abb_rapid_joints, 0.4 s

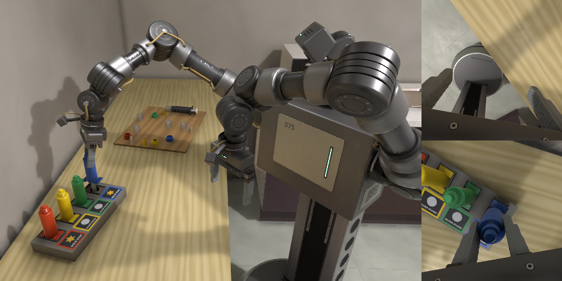R joints -41 138 23 88 -52 26 -39, 581 -495 153, 22 -4 -97, -19 -98 0, 33. L joints 138 -5 -105 105 -56 40 -154, 383 -44 215, 0 0 -100, 0 -100 0, 110. Torso joints 622. Base. Camera 868 440 742, -57 -66 -49, -76 65 1
T_ROB_R: MoveAbsJ [-40.8,138.5,23.2,88.4,-51.7,25.8,-39.0], vmax, fine, tool0;
T_ROB_R: g_MoveTo 33.5;
T_ROB_L: MoveAbsJ [137.7,-4.9,-105.0,105.3,-56.4,40.4,-153.9], vmax, fine, tool0;
T_ROB_L: g_MoveTo 110.0;
Set_torso [622.4];
Set_base [0.0,0.0,0.0];

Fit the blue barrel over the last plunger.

T_ROB_R: MoveAbsJ [-44.9,137.1,23.2,89.7,-48.6,22.0,-37.8], vmax, fine, tool0;
T_ROB_R: g_MoveTo 0.4;
T_ROB_L: MoveAbsJ [137.7,-5.0,-105.1,105.1,-56.5,40.5,-154.0], vmax, fine, tool0;
